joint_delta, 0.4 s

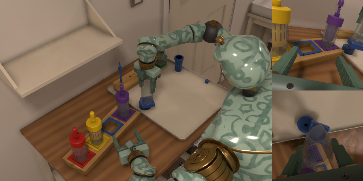R joints 110 24 -95 88 -117 108 125, 537 -94 158, 1 0 -100, -99 10 -1, 54. L joints 60 62 -93 132 -33 -51 -63, 478 134 90, 84 -53 -13, -53 -85 1, 78. Torso joints 265. Base. Camera -66 707 1017, 48 -58 -66, -79 -61 -4

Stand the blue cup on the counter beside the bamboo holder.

R470407526546483495638490 L522455472482381683478500 B500500500
